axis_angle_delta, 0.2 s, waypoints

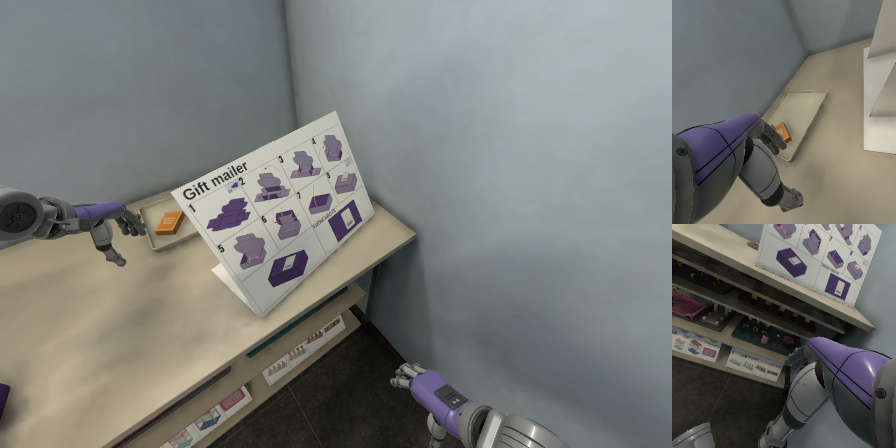R 257 -133 750, -7 12 -99, 87 50 0, 96, tips 15 -12 123, 21 105 124, 4 106 126, -13 107 122. L 462 464 936, 0 0 -100, -99 -15 0, 64, tips 15 -7 124, 21 -86 125, 4 -86 125, -12 -86 122. Base. Camera 151 7 1357, 69 6 -72, 9 -100 0

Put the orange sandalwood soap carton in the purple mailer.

right position: -0.1 0.0 0.0; rotation: -0.10 0.97 0.21 0.1; thumb: 0.0 0.0 0.0; index: 0.0 0.0 0.0; middle: 0.0 0.0 0.0; ring: 0.0 0.0 0.0
left position: -0.1 0.0 0.0; rotation: -0.04 -1.00 -0.06 0.1; gripper: 6.5; thumb: 0.0 0.1 0.0; index: 0.0 0.0 0.0; middle: 0.0 0.0 0.0; ring: 0.0 0.0 0.0
base: 5.3 -0.2 0.2
